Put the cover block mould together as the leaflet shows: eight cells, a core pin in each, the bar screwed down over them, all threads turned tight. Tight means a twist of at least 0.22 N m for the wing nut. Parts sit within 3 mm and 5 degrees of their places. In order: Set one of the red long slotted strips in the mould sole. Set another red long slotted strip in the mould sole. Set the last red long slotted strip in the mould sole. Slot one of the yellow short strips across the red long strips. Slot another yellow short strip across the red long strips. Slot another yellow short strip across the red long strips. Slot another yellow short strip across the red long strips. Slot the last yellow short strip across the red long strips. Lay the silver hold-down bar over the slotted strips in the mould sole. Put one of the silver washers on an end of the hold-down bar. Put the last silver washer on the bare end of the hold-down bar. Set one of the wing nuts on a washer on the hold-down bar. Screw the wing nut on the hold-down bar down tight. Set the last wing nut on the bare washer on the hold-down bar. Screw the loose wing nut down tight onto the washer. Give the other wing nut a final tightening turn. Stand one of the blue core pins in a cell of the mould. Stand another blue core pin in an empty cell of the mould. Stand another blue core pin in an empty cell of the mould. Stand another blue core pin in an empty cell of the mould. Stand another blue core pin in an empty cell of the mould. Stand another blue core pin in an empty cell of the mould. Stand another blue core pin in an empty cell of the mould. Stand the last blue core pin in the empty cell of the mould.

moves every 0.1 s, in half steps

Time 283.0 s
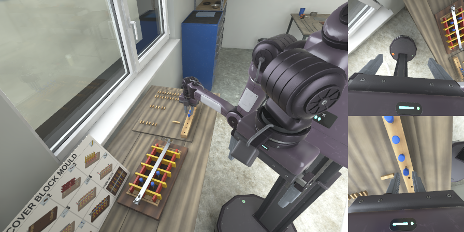C541 R514684471500600499589500454029e565627397 L537581301500600500445500584110e611485274

R506508503
hold
R502502500
hold
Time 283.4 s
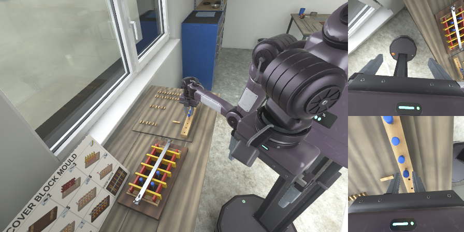C541 R515686472500600500589500454029e565627397 L537581301500600500445500584110e611485274

hold
hold
R502510498
R503522496502500500500
R503520496
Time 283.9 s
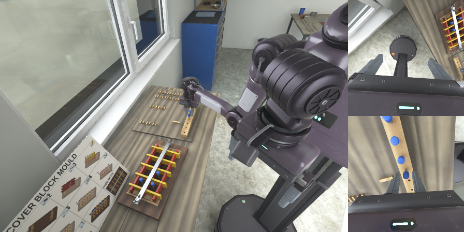C541 R514688472500600500589500454029e565628397 L537581301500600500445500584110e611485274

R502510498
R502504500
R502500500500500500500
hold
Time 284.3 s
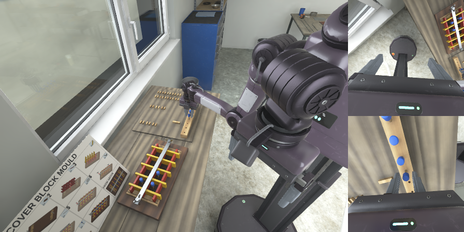C541 R514690471500600500589500454029e565627397 L537581301500600500445500584110e611485274

R502496500500500500471
hold
R502498498
hold
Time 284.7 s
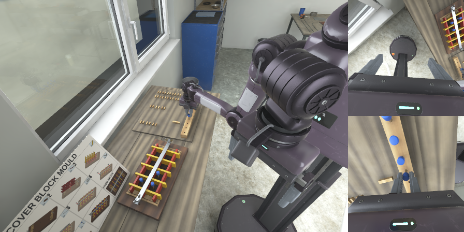C541 R514690471500600501589500454015e565627397 L537581301500600500445500584110e611485274

hold
hold
R502498500
R502488500
R502476498
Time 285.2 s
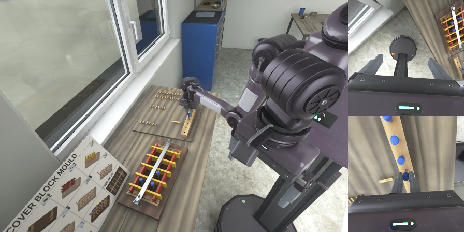C541 R514688472500600501589500454014e565627397 L537581301500600500445500584110e611485274

R504462499
R501452494
R492450462
R483456428
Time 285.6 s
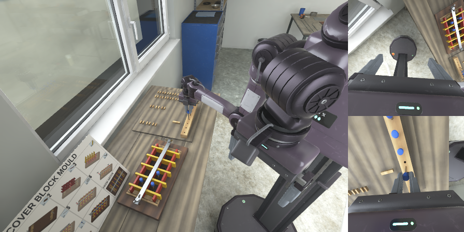C541 R513678466500600501589500454014e568628396 L537581301500600500445500584110e611485274

R478470406e531506460
R476484397e533504459
R472490394e531502468
R470490396
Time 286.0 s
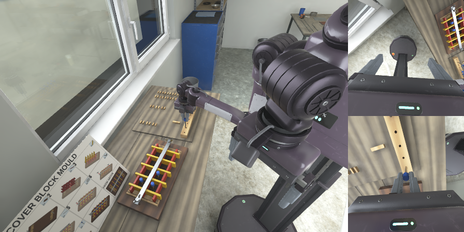C541 R507675443500600501589500454014e576629387 L537581301500600500445500584110e611485274

R465490399
R459490402
R452490405
R444488406
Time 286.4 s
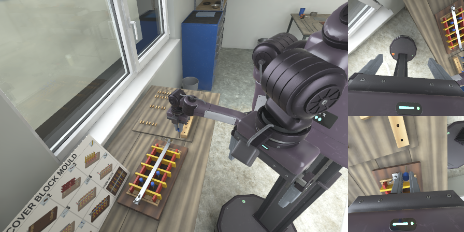C541 R496673422500600501589500454014e580629388 L537581301500600500445500584110e611485274

R439488410
R436488415
R432488416
R430488418
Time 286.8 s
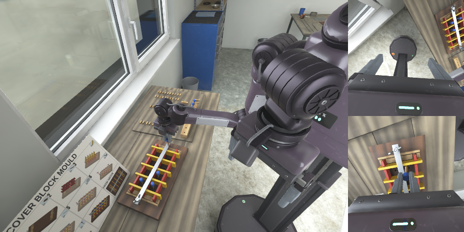C541 R481671403500600501589500454014e571629391 L537581301500600500445500584110e611485274

R432488418
R430490418
R430494418
R433502421
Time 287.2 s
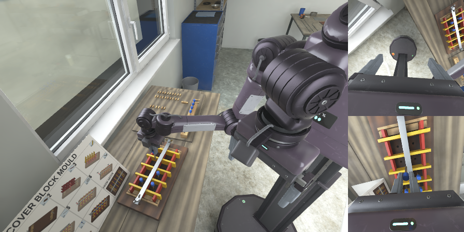C541 R465670385500600501589500454014e556627389 L537581301500600500445500584110e611485274

R445528435
R463552454
R482554473
R496544489
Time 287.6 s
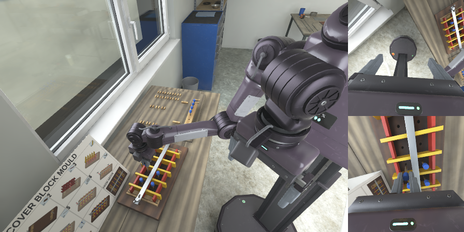C541 R458680376500600501589500454014e547624383 L537581301500600500445500584110e611485274

R502532498
R502520498
R502510498
R502506498
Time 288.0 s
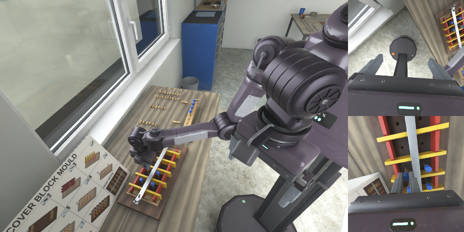C541 R457685376500600500589500454014e547624381 L537581301500600500445500584110e611485274

R504504501
hold
R504498501
hold
R502498498
hold
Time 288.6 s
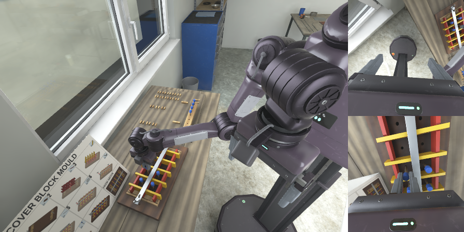C541 R458685376500600500589500454014e547624381 L537581301500600500445500584110e611485274

hold
R502500500
R502502500
R502502498
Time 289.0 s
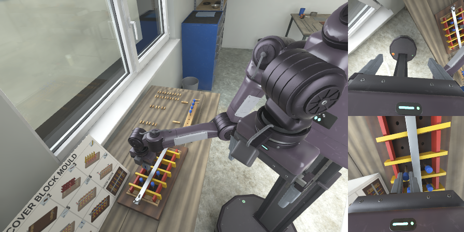C541 R457686376500600500589500454014e547624381 L537581301500600500445500584110e611485274

R502504498
R502506498
R502506500
hold
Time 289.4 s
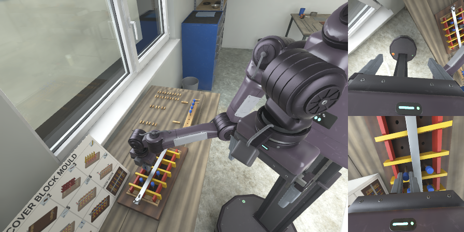C541 R457687375500600501589500454014e547624381 L537581301500600500445500584110e611485274

R502498500498500500500
R502498498
R504498499
hold
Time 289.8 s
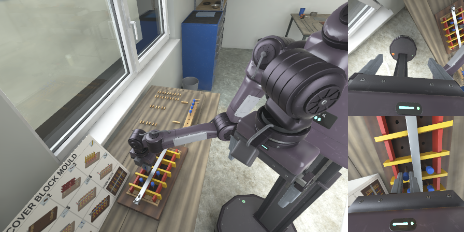C541 R457688375500600500589500454014e547624380 L537581301500600500445500584110e611485274

R502504500
R502508500
R504508499
R502504498500500500510
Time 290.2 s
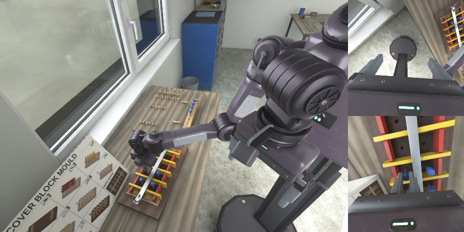C541 R457689375500600500589499454014e547624380 L537581301500600500445500584110e611485274

R502500500500500500504
R502498500
hold
R502498498500500500508
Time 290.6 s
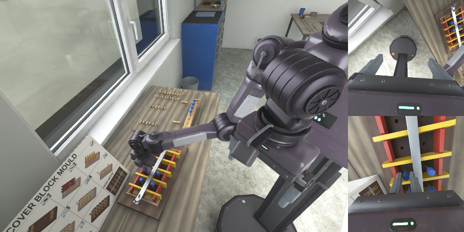C541 R457690375501600500589499454018e546624380 L537581301500600500445500584110e611485274

hold
hold
hold
R504494501
